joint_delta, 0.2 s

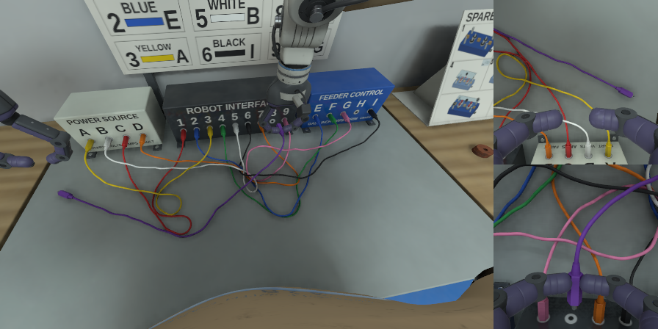R joints 130 10 -125 88 -63 36 76, 441 -161 77, 0 0 -100, 1 100 0, 6, tips 0 -11 130, 0 11 131. L joints 152 34 -122 114 -76 44 72, 342 273 174, 0 0 -100, 0 100 0, 22, tips 0 20 130, 0 -19 131. Torso joints 374. Base. Camera 108 -12 414, 59 -11 -80, -18 -98 0

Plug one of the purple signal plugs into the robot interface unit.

R486500496496506489498494t500517487i500474479 L500500500500500500500501t500501500i500500500
